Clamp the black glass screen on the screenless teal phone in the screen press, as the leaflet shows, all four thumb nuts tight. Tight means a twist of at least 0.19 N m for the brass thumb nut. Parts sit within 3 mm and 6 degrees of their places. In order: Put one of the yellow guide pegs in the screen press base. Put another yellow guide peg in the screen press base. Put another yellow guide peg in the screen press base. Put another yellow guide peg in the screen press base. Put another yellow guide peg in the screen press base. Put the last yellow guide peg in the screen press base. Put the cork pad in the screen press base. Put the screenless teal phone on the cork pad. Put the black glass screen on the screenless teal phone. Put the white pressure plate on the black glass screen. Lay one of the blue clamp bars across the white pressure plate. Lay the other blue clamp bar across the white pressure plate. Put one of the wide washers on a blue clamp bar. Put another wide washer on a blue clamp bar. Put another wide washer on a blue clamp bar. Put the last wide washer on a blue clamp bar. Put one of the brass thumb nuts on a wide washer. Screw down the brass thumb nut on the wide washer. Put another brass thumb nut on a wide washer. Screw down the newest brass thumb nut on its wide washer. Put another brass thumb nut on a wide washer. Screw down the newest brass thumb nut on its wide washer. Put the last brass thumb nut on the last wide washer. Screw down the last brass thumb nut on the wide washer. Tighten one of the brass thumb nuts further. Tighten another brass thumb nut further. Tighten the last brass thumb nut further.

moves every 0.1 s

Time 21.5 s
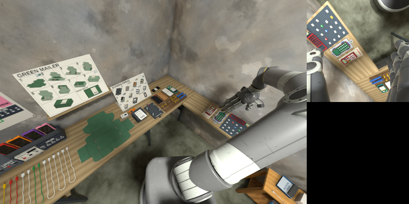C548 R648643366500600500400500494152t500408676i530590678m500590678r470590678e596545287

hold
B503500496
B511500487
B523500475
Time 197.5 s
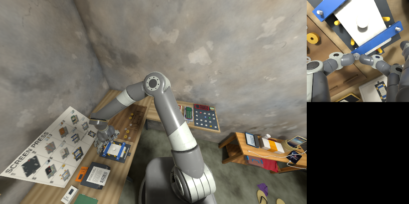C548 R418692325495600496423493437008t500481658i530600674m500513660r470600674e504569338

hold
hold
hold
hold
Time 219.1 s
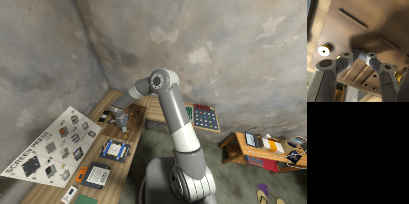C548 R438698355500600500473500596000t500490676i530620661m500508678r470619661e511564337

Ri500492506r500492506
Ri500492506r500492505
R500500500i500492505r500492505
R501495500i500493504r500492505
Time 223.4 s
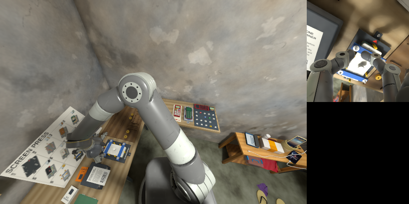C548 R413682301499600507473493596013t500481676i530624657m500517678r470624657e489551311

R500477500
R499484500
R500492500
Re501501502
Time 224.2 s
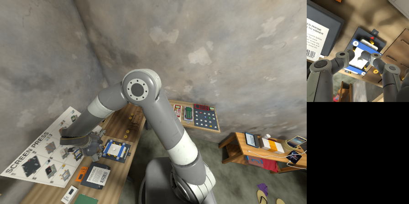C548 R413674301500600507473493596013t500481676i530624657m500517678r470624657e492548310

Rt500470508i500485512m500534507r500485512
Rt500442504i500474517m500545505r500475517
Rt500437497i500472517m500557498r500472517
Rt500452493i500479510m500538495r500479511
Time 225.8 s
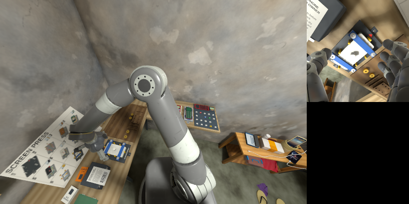C548 R417675306498600507450493586113t500427677i530563678m500563678r470563678e497547313

R512502514500482500500t500509500i500488500m500489500r500488500
R512503514500482500500t500509499i500488500m500489500r500488500
R512503513499482500500t500510499i500488500m500489500r500488500e515503513
R512503513499482500500t500510500i500488500m500488500r500488500e515504514
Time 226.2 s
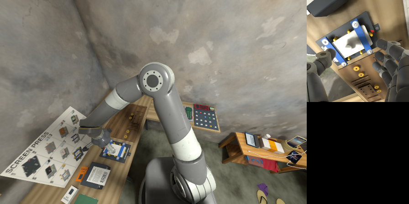C548 R423676313496600505425494566087t500438676i530547678m500548678r470547678e503547318

R512503514500482500500t500511500i500488500m500488500r500488500e514503512
R511502514500482500500t500511500i500488500m500488500r500488500
R512503514500482500500t500510500i500488500m500488500r500488500
R512504514500482500500t500511500i500488500m500487500r500488500
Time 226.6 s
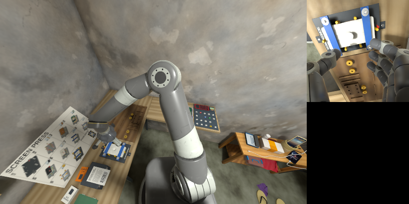C548 R427678318494600504411493546064t500449676i530534678m500536678r470535678e509549323

R512504514500482500500t500512500i500488500m500487500r500488500
R511503513500482500500t500512500i500488500m500487500r500488500
R511504513499482499500t500512500i500494500m500494500r500494500
R512505514499482499500t500512500i500494500m500494500r500494500
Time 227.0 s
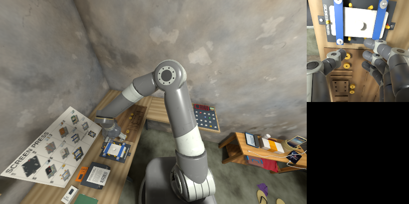C548 R433680325494600501401494515035t500463676i530521678m500521679r470521678e515551327

R512505514500482500500t500513500
R512505513500482500500t500513500
R511505513500483500500t500505500e513509511
R510506513500484500500t500506498i500496499m500496499r500496499e512509511
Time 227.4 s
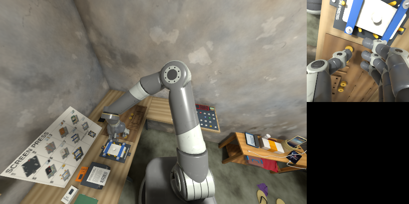C548 R437682330494600500401494491021t500474676i530518678m500518679r470518678e521554332

R510506511500485500500t500504500i500500499m500500499r500500499e509507508
R508506509500487500500t500505498i500498499m500498499r500498499e507507507
R506507508500490500500t500511496i500496498m500496498r500496498
R506507507500492500500t500514495i500493498m500493498r500493498
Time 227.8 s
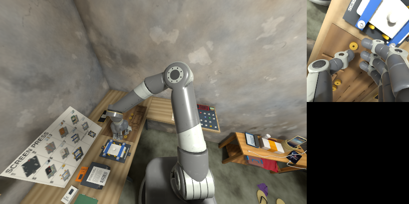C548 R441685335494600498405494471013t500480674i530516677m500516677r470516677e525557335

R505507505500493499500t500511496i500495498
R503506503501495499500t500495502i500504501m500504501r500504501
R501505502t500492504i500507502m500507502r500507502
R501504500500499500500
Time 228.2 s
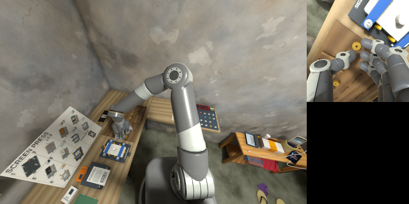C548 R442687336495600498407495463008t500484673i530515677m500515677r470515677e525559337

Rm500503501
hold
Rt500499501
hold
R500501500
R500508499
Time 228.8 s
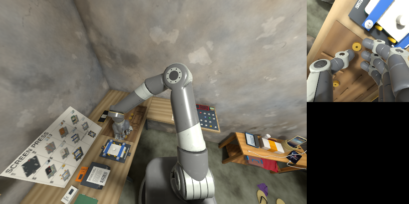C548 R442688336495600498407494463015t500480676i530518678m500518678r470518678e524559337

R501514499
R501516499
R500513499t500505500i500497500m500496500r500497500
R500507500i500496500r500496500
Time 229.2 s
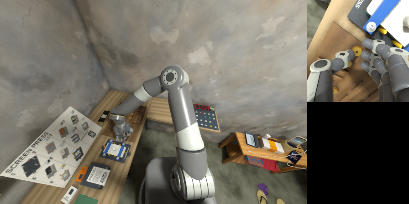C548 R443695336495600498407495463011t500482676i530517678m500516678r470517678e522562339

Rt500505500m500495500
R500501500t500505500i500496500m500495500r500496500
Rt500505500i500496500m500495500r500496500
Rt500505500i500496500m500501500r500496500
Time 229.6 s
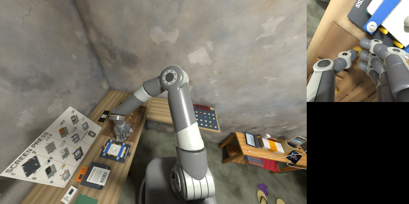C548 R442695336495600498407495463003t500487676i530512678m500513679r470512678e522562339

Rt500505499i500496500m500500499r500496500
Rt500501499i500496500r500496500
R500501500t500501499i500501500m500498499r500501500
R500500500t500504498i500500499m500496499r500500499
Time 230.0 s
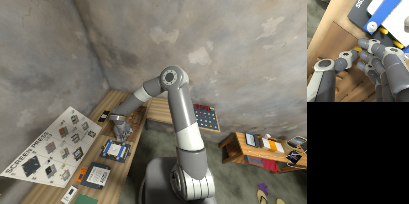C548 R442695336495600498407495463003t500488676i530509678m500514678r470509678e522562339

R500495500t500506498
R500489500500499501500
R498479499500493501500
R494471497500484500500e510494498
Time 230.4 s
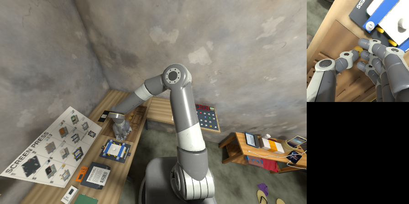C548 R442688336494600498411494455002t500490675i530509677m500516679r470509677e524560338

R488471495500472499500e506502503
R484477494500462499500m500494498e499507505
R481483492500456500500
R480487491500454500500
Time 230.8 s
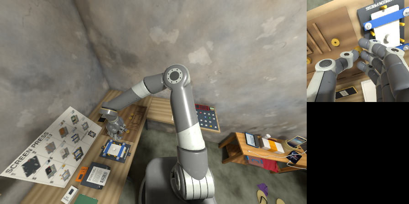C548 R435679332497600495451494413002t500490675i530509677m500516679r470509677e524561339

R481491492500454500500
R481494492500453500500
R481497492500452500500e480513504
R480499491500452500500e478514503
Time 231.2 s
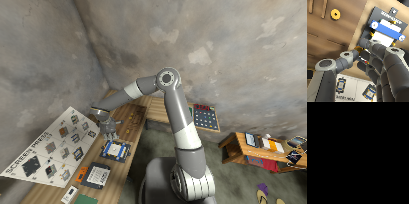C548 R426676329501600494523494403002t500490675i530509677m500516679r470509677e516566340

R480502491500453500500e477512501
R481505491501455500500e477511499
R485507493501464500500
R491509496500477500500
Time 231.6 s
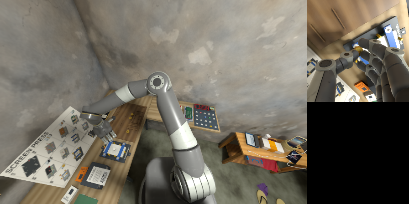C548 R419679325505600496574494433002t500490675i530509677m500516679r470509677e507571340

R496507499500488501500
R499503500
R500500500
hold
hold
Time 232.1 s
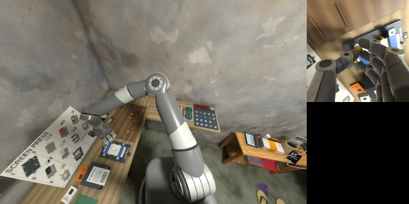C548 R418680325504600496578495438002t500490675i530509677m500516679r470509677e505572340

R499501500500500498500
R498504501500500496500
R497506501500500496500
R499507500
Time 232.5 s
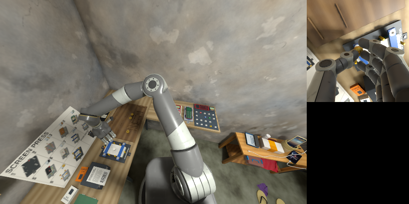C548 R417682325509600496578491438002t500490675i530509677m500516679r470509677e502573339

R500507500501500499500
R501507499
R500505499
hold
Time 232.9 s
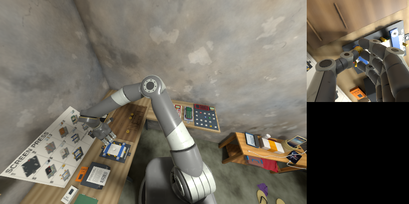C548 R417685325510599497578491438002t500490675i530509677m500516679r470509677e500575339

hold
R500500501500512500500i500499500r500499500
R501500501499526500500t500506498m500493498r500498500
R502500502499539500500t500506497i500498500m500492497e501484491
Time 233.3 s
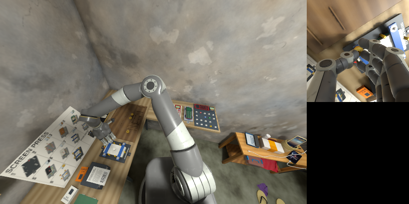C548 R417685325509599495564491424001t500491675i530509677m500516679r470509677e501575340

R502500501500549500500e493465475
R503500501500555500500e489458464
R503500500500557500500e485459457
R503500500500555500500e485466459
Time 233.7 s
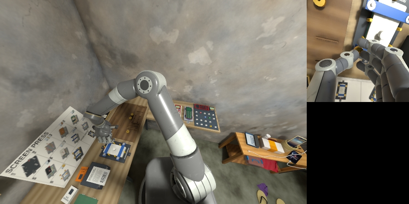C548 R418685326502599490489490401001t500491675i530507677m500515679r470508677e496558325

R503500500500553500500
R502500499500552500500
R502500499500550500500
R502499498500549499500
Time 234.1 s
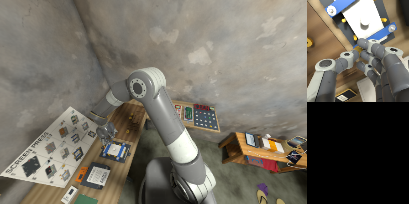C548 R418685326494599491427490432001t500491675i530507677m500516679r470507677e494550315

R501500498500549499500
R501500498500549500500
R501500498500549500500
R500500498500549500500e488492472
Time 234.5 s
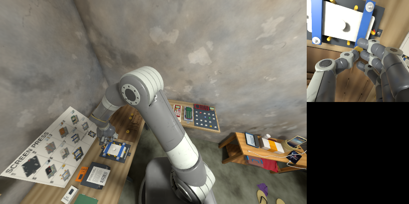C548 R419685325490599498401490511001t500491675i530507677m500515679r470507677e491545305

R500500498500549500500
R499500498500549500500
R499500498500550500500
R499500498500550500500
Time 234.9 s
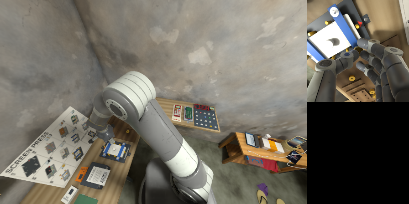C548 R419685324492600505437491577001t500491675i530507677m500515679r470507677e485543292

R498500499500550500500
R498500499500551500500
R498500499501553500500
R497500500501555500500
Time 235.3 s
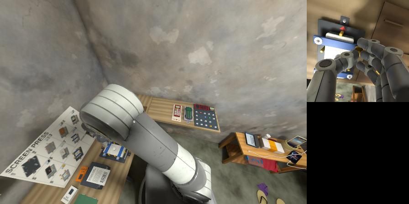C548 R418685324498600510511491599001t500491675i530507677m500515679r470507677e478545281

R497500501501557500500
R498500501500557500500
R498500502500554501500t500505498
R498500502501544500500t500501499i500503500m500495498r500502500
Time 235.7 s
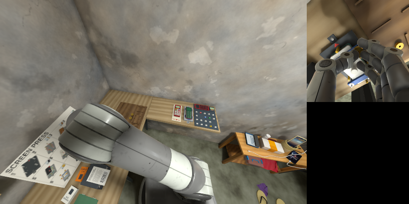C548 R418685324506600507583491556001t500491675i530507677m500515679r470507677e470550273

R499499502500527500500t500495501i500506501m500498499r500506501
R502499503497502503500t500491501i500508501m500501499r500508501
R505498503495479504500t500491501r500507501
R504499502496460502500
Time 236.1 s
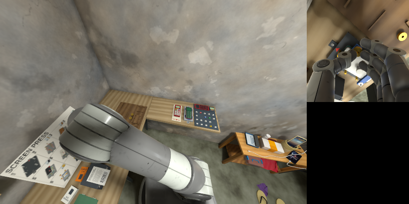C548 R418684325504600503587495549008t500484676i530514678m500516678r470514678e471549275

R501500500498449501500
R500500500500446500500
R500499501500445500500
R500499500500445500500
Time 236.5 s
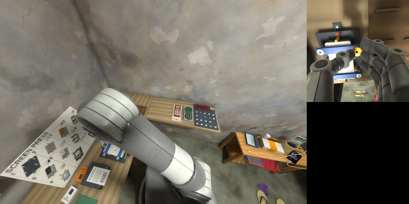C548 R418684325501600504524496597011t500482676i530515678m500516678r470516678e476546284

R500500500500445500500
R500500500499445500500
R500500500499445500500
R500500500500446500500
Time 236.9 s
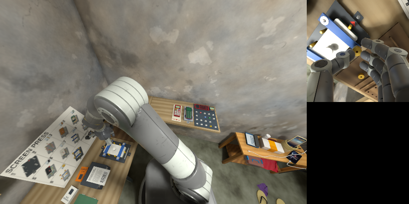C548 R418684325498600503442496581011t500482676i530516678m500516678r470516678e482545292

R500500499500446500500
R500500499499445500500
R500500500499446500500e509503518
R500500500500447500500
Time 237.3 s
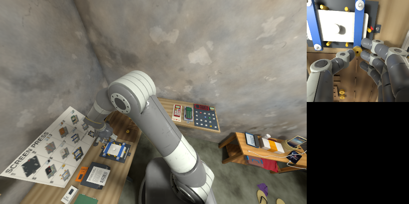C548 R418684325497600500401497510011t500482676i530516678m500516678r470516678e486546300

R500499499500447500500
R500500500500448500500
R500500501500448500500
R500500500500448500500
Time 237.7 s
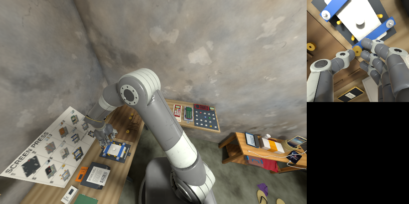C548 R418684325497600498425497434011t500482676i530516678m500516678r470516678e490548309

R501500499500448500500
R501501499500448500500
R500500500500448500500t500501500i500499500m500498500r500498500
R501500500500448499500t500505500i500496500m500495500r500495500
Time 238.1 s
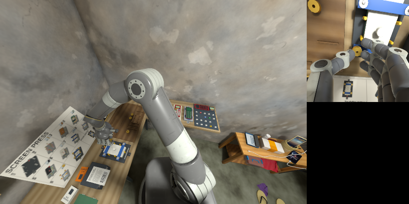C548 R418684325499600497496497400011t500482676i530515678m500516678r470516678e493552316

R501500500500448500500m500495500
R501501500500455500500t500505500i500496500m500495500r500495500
R500501501500466500500t500505500i500495500m500494500r500495500
R500501500500486500500t500505500m500499499r500495500
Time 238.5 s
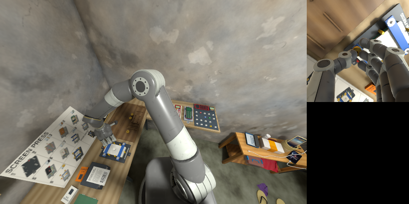C548 R418685325502600497560497420002t500487676i530511678m500513679r470510678e495555321

R500501500500510500500t500501500i500501500m500497499r500499500
R500501500500531500500t500502498i500500499m500495498r500500499
R500501500500545500500t500505497i500499499m500494498r500499499
R500500500500551500500t500506497i500497499m500493498r500498499
